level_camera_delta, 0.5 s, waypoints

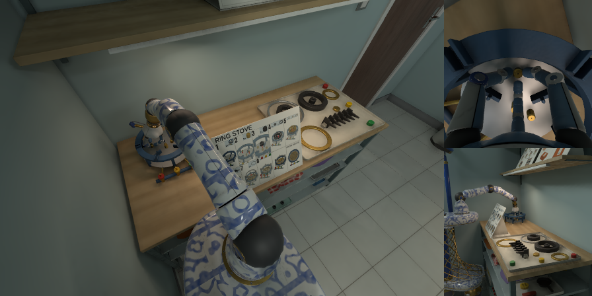R -361 751 616, -33 94 1, 44 15 88, 20, tips 0 -19 146, 15 9 146, -15 9 147. Base. Camera 1598, 0 79 61, 100 0 0

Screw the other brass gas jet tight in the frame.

R499509500503491498500t500500500i500500500m500500500 B500500500
